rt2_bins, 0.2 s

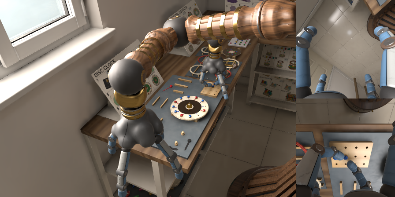R 482 -243 37, 0 0 -100, 73 69 0, 18, tips 0 -19 163, 146 0 158, 0 19 163, -146 0 158. L 446 549 291, 0 0 -100, 0 -100 0, 195, tips 0 110 179, 110 0 179, 0 -110 179, -110 0 179. Camera 141 940 867, 45 -67 -59, -87 -48 -11

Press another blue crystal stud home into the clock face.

0 128 128 123 128 128 128 231 128 128 128 128 128 128 128 128 128 128 128 128 128 128 128 128 128 128 0 128 128 128 128 128 128 128 128 128 128 128 128
